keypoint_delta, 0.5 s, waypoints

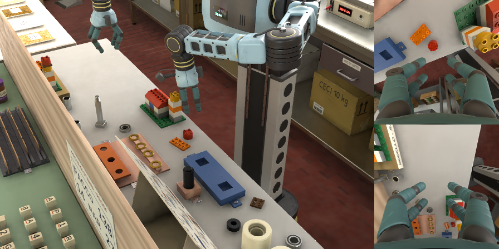R -292 702 1502, 0 100 0, 88 0 47, 40, tips 19 -28 131, 19 28 131, -19 27 131, -19 -27 131. L 0 781 1238, 14 99 1, -6 0 100, 38, tips 19 27 131, 19 -28 131, -19 -27 131, -19 27 131. Base. Camera 899, -1 57 82, 100 2 0

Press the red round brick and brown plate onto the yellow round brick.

R499501500504499503496499499t500500500i500500500m500501500r500500500 L496557487520497495514497504t500500500i500500500m500500500r500500500 B500500500
